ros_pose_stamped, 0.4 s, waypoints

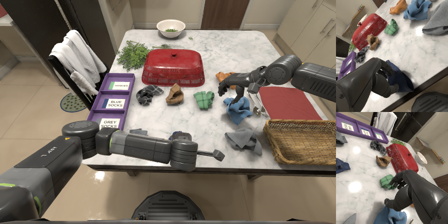R 502 -254 179, 0 1 -100, 77 64 1, 44, tips 15 18 124, 21 76 125, 4 77 125, -12 77 122, -27 79 109. L 312 -67 57, -7 1 -100, -99 10 7, 31, tips 15 -25 124, 21 -71 125, 4 -71 125, -12 -70 122, -28 -73 110. Base. Head 0 52. Camera 77 -2 643, 60 0 -80, 0 -100 0
right_pose: {position: {x: 0.5021, y: -0.2538, z: 0.1791}, orientation: {x: -0.424, y: -0.906, z: -0.003, w: 0.000}}
right_gripper: {position: 0.0437}
right_thumb: {thumb_x: 0.0149, thumb_y: 0.0178, thumb_z: 0.1242}
right_index: {index_x: 0.0209, index_y: 0.0763, index_z: 0.1253}
right_middle: {middle_x: 0.0039, middle_y: 0.0765, middle_z: 0.1253}
right_ring: {ring_x: -0.0124, ring_y: 0.0768, ring_z: 0.1217}
right_little: {little_x: -0.0275, little_y: 0.0788, little_z: 0.1093}
left_pose: {position: {x: 0.3116, y: -0.0669, z: 0.0572}, orientation: {x: 0.671, y: -0.741, z: -0.029, w: 0.023}}
left_gripper: {position: 0.0310}
left_thumb: {thumb_x: 0.0152, thumb_y: -0.0248, thumb_z: 0.1241}
left_index: {index_x: 0.0209, index_y: -0.0706, index_z: 0.1254}
left_middle: {middle_x: 0.0040, middle_y: -0.0710, middle_z: 0.1252}
left_ring: {ring_x: -0.0125, ring_y: -0.0703, ring_z: 0.1220}
left_little: {little_x: -0.0281, little_y: -0.0726, little_z: 0.1096}
base: {forward: 0.0000, left: 0.0000, turn_left: 0.000}
head: {pan: 0.001, tilt: 0.906}

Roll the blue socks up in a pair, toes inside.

right_pose: {position: {x: 0.5020, y: -0.2540, z: 0.1791}, orientation: {x: -0.424, y: -0.906, z: -0.003, w: 0.000}}
right_thumb: {thumb_x: 0.0150, thumb_y: 0.0175, thumb_z: 0.1242}
right_index: {index_x: 0.0209, index_y: 0.0756, index_z: 0.1253}
right_middle: {middle_x: 0.0039, middle_y: 0.0766, middle_z: 0.1253}
right_ring: {ring_x: -0.0123, ring_y: 0.0762, ring_z: 0.1217}
right_little: {little_x: -0.0273, little_y: 0.0781, little_z: 0.1093}
left_pose: {position: {x: 0.3077, y: -0.0665, z: 0.0334}, orientation: {x: 0.662, y: -0.732, z: -0.120, w: 0.107}}
left_gripper: {position: 0.0416}
left_thumb: {thumb_x: 0.0153, thumb_y: -0.0189, thumb_z: 0.1245}
left_index: {index_x: 0.0209, index_y: -0.0746, index_z: 0.1254}
left_middle: {middle_x: 0.0040, middle_y: -0.0746, middle_z: 0.1252}
left_ring: {ring_x: -0.0125, ring_y: -0.0759, ring_z: 0.1220}
left_little: {little_x: -0.0278, little_y: -0.0777, little_z: 0.1095}
base: {forward: -0.0002, left: 0.0002, turn_left: 0.000}
head: {pan: -0.001, tilt: 0.904}
